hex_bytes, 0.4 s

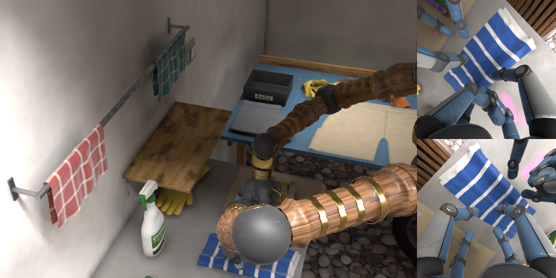R 135 1224 1184, -10 94 -31, -95 1 32, 55, tips 0 -37 179, 41 0 185, 0 37 179, -62 0 186. L 96 1224 1066, 11 94 33, 95 0 -31, 38, tips 0 30 175, -27 0 110, 0 -27 179, 12 0 139. Base. Camera 2206, -1 59 81, 100 1 0

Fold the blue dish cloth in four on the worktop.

85680687D8048207FEB8D80080080072E8007B08008008008458007DE7F38008637F67F782BCE7800800800800800800800800800800800800800800800
